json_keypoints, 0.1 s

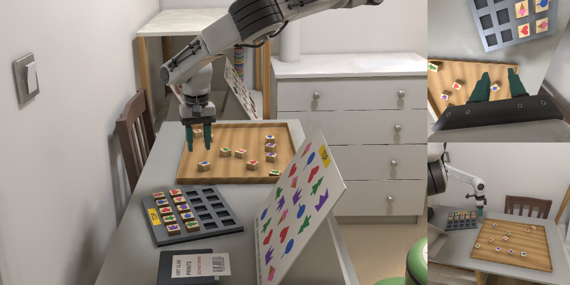R 768 12 132, 1 0 -100, 96 28 0, 40. Base. Camera 611 1366 660, 8 -93 -36, -100 -7 -3
{"arm": {"points": [766.9, 12.2, 251.5, 738.8, 3.3, 131.4, 796.2, 20.3, 131.6]}, "base": [0.0, 0.0, 0.000]}

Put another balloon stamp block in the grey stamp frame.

{"arm": {"points": [736.4, -37.2, 264.2, 708.1, -45.6, 144.0, 765.8, -29.6, 144.3]}, "base": [-0.1, 0.0, 0.000]}
